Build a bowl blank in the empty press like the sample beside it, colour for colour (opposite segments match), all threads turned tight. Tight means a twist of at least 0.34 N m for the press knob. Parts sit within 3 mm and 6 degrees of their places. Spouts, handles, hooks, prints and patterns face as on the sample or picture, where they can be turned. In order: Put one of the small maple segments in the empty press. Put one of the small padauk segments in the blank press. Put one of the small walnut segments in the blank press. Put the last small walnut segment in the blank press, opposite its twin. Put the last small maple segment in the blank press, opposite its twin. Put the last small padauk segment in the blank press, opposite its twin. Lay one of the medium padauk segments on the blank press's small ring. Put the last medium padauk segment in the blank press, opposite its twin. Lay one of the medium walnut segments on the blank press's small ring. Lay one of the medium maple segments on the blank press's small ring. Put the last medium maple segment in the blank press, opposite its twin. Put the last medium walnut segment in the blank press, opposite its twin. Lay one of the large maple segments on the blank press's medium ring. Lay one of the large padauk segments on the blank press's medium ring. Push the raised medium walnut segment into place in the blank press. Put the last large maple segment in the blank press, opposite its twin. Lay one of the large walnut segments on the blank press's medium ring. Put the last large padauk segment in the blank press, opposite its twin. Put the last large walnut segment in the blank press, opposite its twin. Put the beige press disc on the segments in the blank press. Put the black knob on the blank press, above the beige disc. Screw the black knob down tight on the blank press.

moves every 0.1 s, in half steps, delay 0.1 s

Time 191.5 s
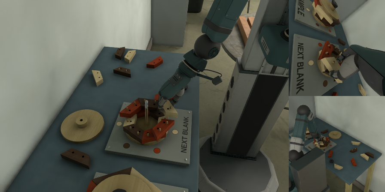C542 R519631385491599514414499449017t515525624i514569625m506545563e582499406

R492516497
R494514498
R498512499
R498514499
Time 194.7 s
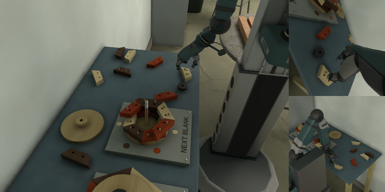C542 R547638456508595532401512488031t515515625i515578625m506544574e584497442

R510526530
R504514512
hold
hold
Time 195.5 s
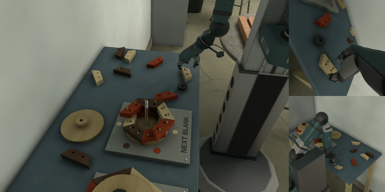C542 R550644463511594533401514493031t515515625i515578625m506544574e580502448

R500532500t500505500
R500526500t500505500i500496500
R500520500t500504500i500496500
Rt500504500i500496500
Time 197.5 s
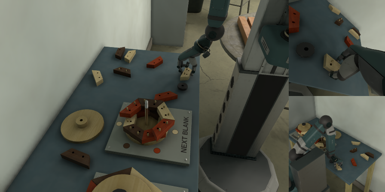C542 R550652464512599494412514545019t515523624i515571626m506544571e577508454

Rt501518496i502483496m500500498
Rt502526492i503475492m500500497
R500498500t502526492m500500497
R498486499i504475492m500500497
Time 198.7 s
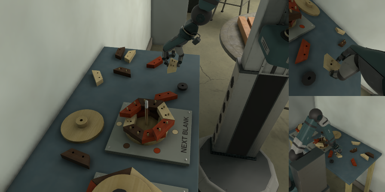C542 R528630449513599497404514526017t515525624i515569625m507545563e586495439

R403472396499474502500
R407480389499474502500
R412484385499474502500
R419490377499474502500
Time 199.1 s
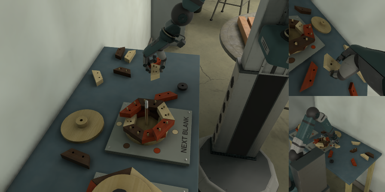C542 R508625429514599499401514506017t515525624i515569625m507545563e582497429

R426494375499476502500
R433500370499476502500
R440504367499478502500
R450510366499478502500
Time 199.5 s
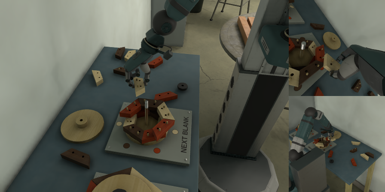C542 R493624404513599502402513488017t515525624i515569625m507545563e575503418

R457516371499478502500
R468524390499482502500
R478528412499486502500
R489526443499492502500
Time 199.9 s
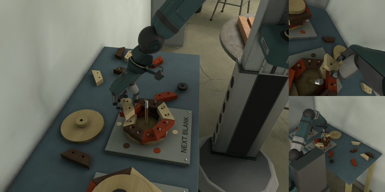C542 R485627380513599503404513475017t515526624i515569625m507545563e569512407

R494522468499496502500
R499514487
hold
hold
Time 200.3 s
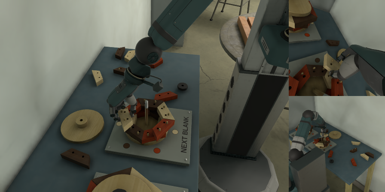C542 R483631374512599503405513472017t515526624i515569625m507545563e567517403

hold
R504506500500498504500
R506514502498498506500
R508518503500498504500
R510516504
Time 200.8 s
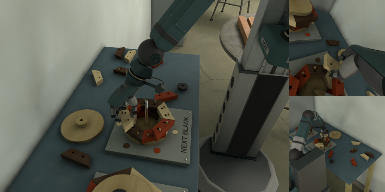C542 R484632374510599503405510471017t515526624i515569625m507545563e567517403

R505514503
R503512502
R502514501
R502516501
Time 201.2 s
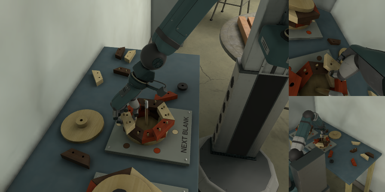C542 R485635374509600503405509471017t515526624i515569625m507545563e566518403

R500518500499500502500
R502520501
R502518501
R502512501500500500500
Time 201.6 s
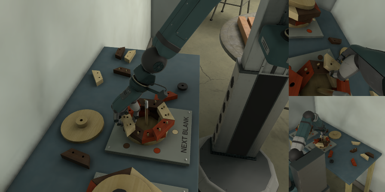C542 R485638374508600503405508471017t515525624i515569625m507545563e565520402

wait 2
R502506501t501513497i501487497
R502500501t499500500i500499500
R502498501t500498500i500502500
R502494501t500496500i500504500
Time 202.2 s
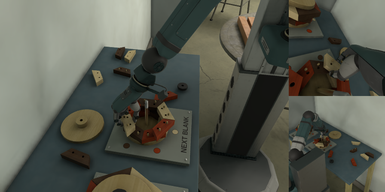C542 R485638374508600503405508471018t515525624i515570625m507545563e566520403

R500484500t500492500i500507500m500499503
R500470504i500507500m500499506
R497456527505498503500i500503500m500500506
R495448553507494507500t500495500i500503500m500500506
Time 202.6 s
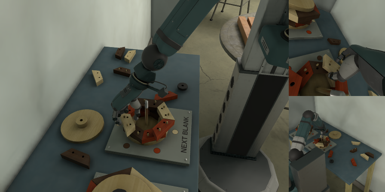C542 R485635375508600503405508471028t515518624i515578626m507544566e567518403

R491458589514490511500t500493500i500506500m500500505
R488474616519486515500i500505500
R487488629524486515500m500500502
R486494631525486513500
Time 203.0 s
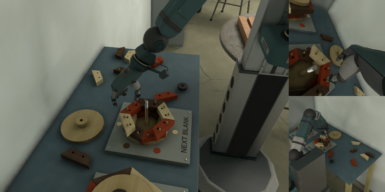C542 R484627388501599510406505466036t514512624i515582626m507544573e570510411

R487502632527486513500
R486506633527488513500
R486512633527488513500
R486516633529488511500
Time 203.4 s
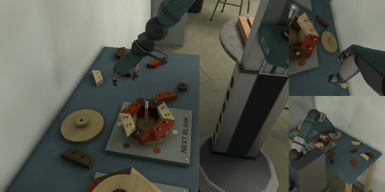C542 R480626419488595530410503456039t514510624i515584626m507544574e570509421

R489522633530488509500
R487526632531490508500
R488536627531490508500
R489544618529490507500
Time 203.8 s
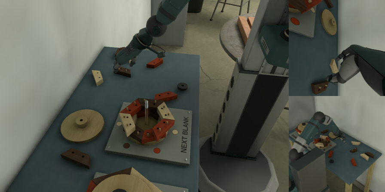C542 R477630446479585548414507450039t514510624i515584626m507544574e567514432

R492550594526492504500
R495552568518494502500
R497542538511498502500
R498530518
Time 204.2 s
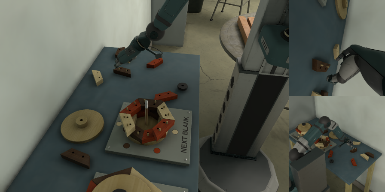C542 R475640467474575560416513447039t514510624i515584626m507544574e562523441

R500516504502500501500
hold
hold
hold
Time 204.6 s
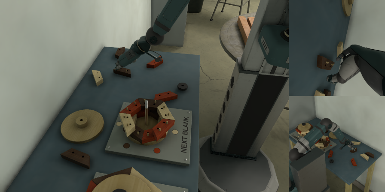C542 R475644469473574562416514447039t514510624i515584626m507544574e561527442

R500512500502498501500
R500524500503498502500t500506500i500495500
R500532500
R500532500
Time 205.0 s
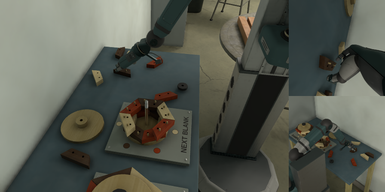C542 R475646469472573562417514446037t514511624i515583626m507544574e560529442

R501526498t500504500i500495500
R501518498i500495500
R501510498t500503500i500494500
Rt501504500i500494500
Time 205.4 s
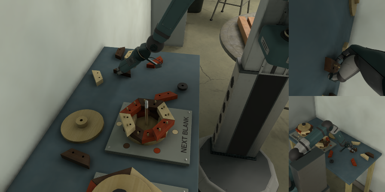C542 R475652469471573563417514446028t514517624i515575626m507544574e558533443

Rt501500500i500498500
R500500500t501501500i501497499m500500499
R497500501493504496500t501503500i501496499m500500498
R496498502485512490500m500500497
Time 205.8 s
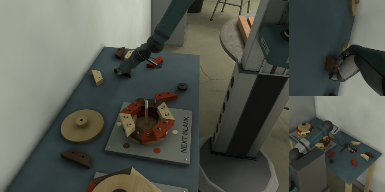C542 R475652469472573562417514446025t515518624i515572625m507544573e558534443

R495496504472526485500
R494494506462538481500
R494496506466536483500
R495498504478526491500t500502500i500498500
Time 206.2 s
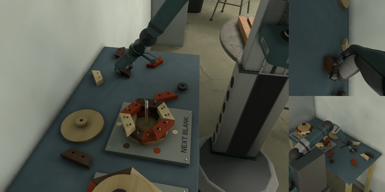C542 R474652469492587549409514461024t515519625i515572625m507544571e559534444

R497498501489514495500t500501500i500499500
R500498500498502499500t500499500i500501500
R503500499510488504500t500497500i500503500
R504502498521476508500t500495500i500505500
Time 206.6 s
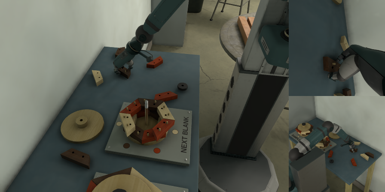C542 R474652469498590544407514467025t515518625i515572625m507544571e558534444

R505502496524472511500t500496500i500505500m500500501
R505502496521476511500t500498500i500504500m500500502
R503502499513486506500m500500503
hold
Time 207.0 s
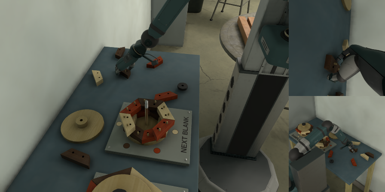C542 R475652469483582555413514454032t515514625i515578625m507544572e559533443

R500500500500500500500i500501500
hold
R500500500502500501500t500506500i500495500
R504502500508494505500i500495500
R507502500514488509500i500495500
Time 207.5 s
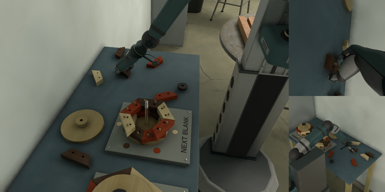C542 R474652469482581556413514452029t515517625i515576625m507544574e559533443

R506500499510490506500t500505500i500495500
Rt500504500i500495500
R500500500t500505500i500495500
R500500500500500500500t500501500i500499500
Rt500502499i500498499m500500499
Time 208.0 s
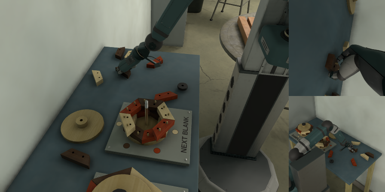C542 R475652469476576560415514449021t515522625i515571626m507544574e559533443

R500500500498502499500m500500498
R499500502490508494500t500504499i500496499m500500497
R496498502483516489500
R498498503485512493500
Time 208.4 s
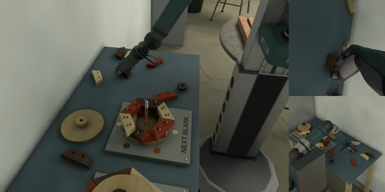C542 R475652469481580557414514451020t515522624i515570625m507544571e559533443

R499498502495506497500
hold
R501500498500500500500
Rt500506499i501495499
R500500500t501514498i502487498m500500499
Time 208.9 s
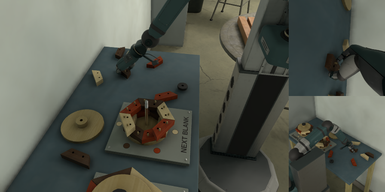C542 R475652469485582555412514455020t515522624i515570625m507544571e559533444

Rt502523494i503478494m500500497
Rt502526492i503474492
R500498500t502526492m500500497
R499486497m500500497
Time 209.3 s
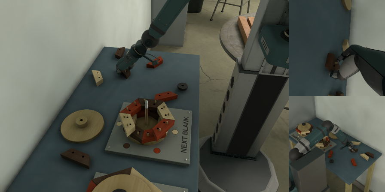C542 R475652469485582555412514455017t516525624i514569625m507544568e559533443

R500470493i505474491m500500497
R497446479500496500500m500500497
R492426460500492500500
R488418429500488500500
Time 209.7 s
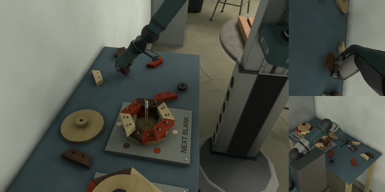C542 R474644466484582554413514453017t515525624i517569625m507544564e560528442

R487422404500484500500m500501499
R491434388500480500500
R495444381500480500500
R499454374500480500500
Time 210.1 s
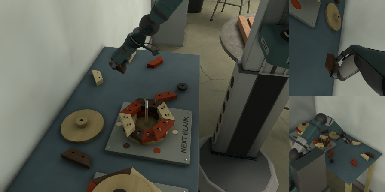C542 R472629446477582552419514443017t515525624i517569625m507545563e565517433

R506462371500478500500
R514470369500478500500
R520474368498478499500
R527478368498478499500
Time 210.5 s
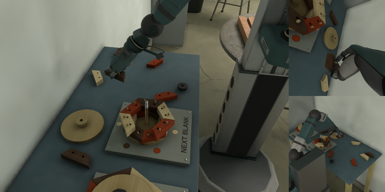C542 R473622420469582548429514431018t515525624i517569625m507545563e569510422

R536484369500478500500
R544488371500476500500
R550494373500476500500t504525492
R555500376500476500500
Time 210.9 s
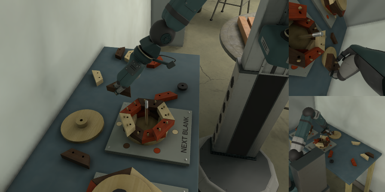C542 R481618393462582542442514420017t515525624i517569625m507545563e573506411

R560506379498478499500
R566512385498478499500
R567522395499478502500
R551540423499484502500
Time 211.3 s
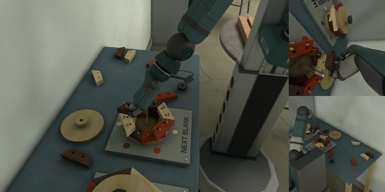C542 R493620369455582535456513411017t516525624i517569625m507545563e578504401

R532554454498490499500
R513548480
R504532493
R504516498
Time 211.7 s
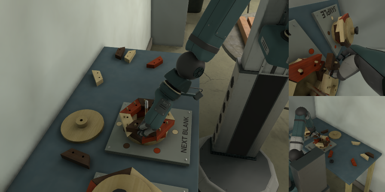C542 R498630361453583532462513409017t516525624i517569625m507545563e577508395

hold
hold
hold
R501502503497500508500
R501504506495498516500
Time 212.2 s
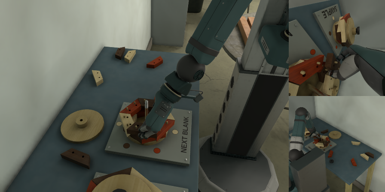C542 R499631361453583531462513409017t516525624i517569625m507545563e576510394

R501508506496498514500
R501512506
R501514506
R502514508500502500500
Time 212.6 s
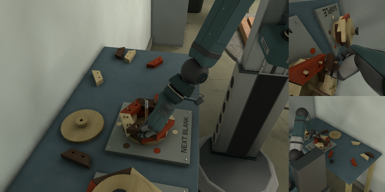C542 R498632362446579529462507408017t516525624i517569625m507545563e575511394

R503514507
R502514504
R501514503
R502514501
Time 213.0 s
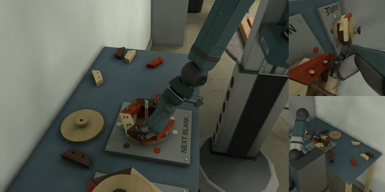C542 R499635363447579529461507408017t516525624i517570625m507545563e574513394

R502516501499500502500
R502516501t505524493
R502514501499500502500
hold
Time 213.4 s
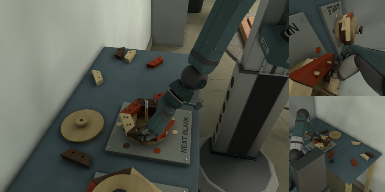C542 R499638363446579529461507408017t515525624i517570625m507545563e573515393

hold
R502500501t504519495i501480494
R502496501t501506499i500493499
R502496501t500499500i500501500
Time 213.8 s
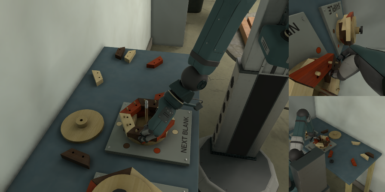C542 R499638363446579529461506408018t515525624i516570626m507545563e573515393

R502492501t500497500i501503500
R500482500t500495500i501504500
R500466500t500497500i500501500m500499503
R500440500t500493500i499505500m500499505
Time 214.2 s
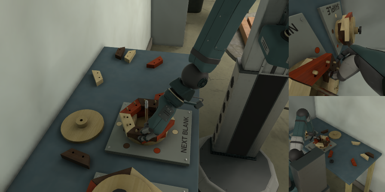C542 R499636363446579529461506408024t515521624i517574626m507545563e573513394

R492418505500502500500m500499507
R459428531498512499500i499503500m499500506
R424452560496522495500m499500505
R402478580494526494500m500500504
